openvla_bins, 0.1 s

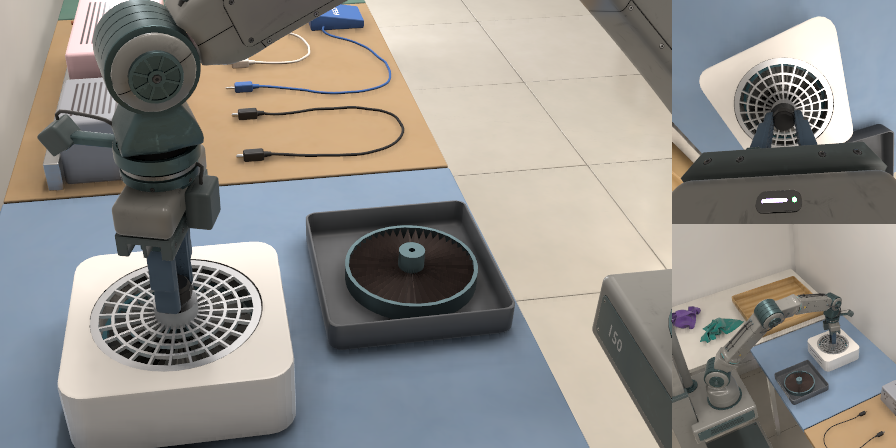R -146 56 776, -1 82 58, 14 -57 81, 29. Camera 1392, 0 -82 -57

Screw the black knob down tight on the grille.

128 128 128 128 165 153 0
